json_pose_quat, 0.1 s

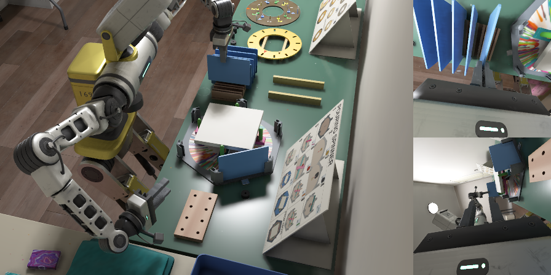R 268 -371 190, 39 92 0, 0 0 -100, 30. L 309 282 166, 0 0 -100, -7 -100 0, 3. Base. Camera 611 -1177 1227, -18 69 -70, 98 21 -5
{"right": {"position": [0.268, -0.371, 0.190], "rotation": [0.694, -0.693, 0.139, -0.140], "gripper": 0.030}, "left": {"position": [0.309, 0.282, 0.166], "rotation": [0.001, -0.999, 0.037, 0.001], "gripper": 0.003}, "base": [0.000, 0.000, 0.000]}

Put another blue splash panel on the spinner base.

{"right": {"position": [0.267, -0.372, 0.191], "rotation": [0.695, -0.691, 0.139, -0.141]}, "left": {"position": [0.307, 0.249, 0.207], "rotation": [0.001, -0.998, 0.059, 0.001], "gripper": 0.000}}
